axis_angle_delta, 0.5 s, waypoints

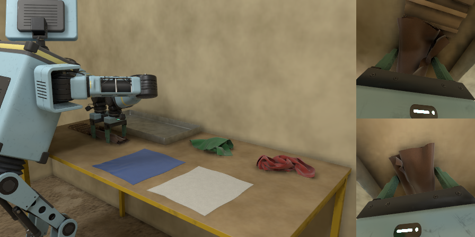R 405 -138 814, 0 -1 -100, -100 1 0, 95. L 402 -21 815, 1 -1 -100, 100 0 1, 90. Base. Camera -660 -1459 1366, 74 62 -26, 65 -76 1

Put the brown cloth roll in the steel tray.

right position: -0.3 0.0 0.0; rotation: 0.50 -0.54 0.67 0.1; gripper: 8.5
left position: -0.3 0.0 0.0; rotation: -0.89 -0.45 -0.10 0.1; gripper: 8.1
